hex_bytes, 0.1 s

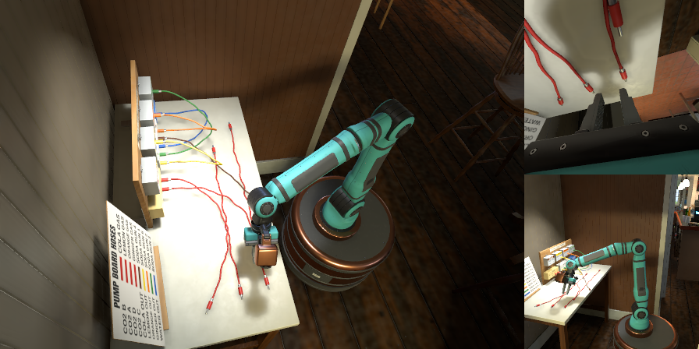R 132 1132 450, 6 84 -53, 99 1 13, 27. Camera 1229, 10 81 58, 99 -12 0

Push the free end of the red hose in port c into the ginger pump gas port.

7D683A8887CA81A7AAC0D
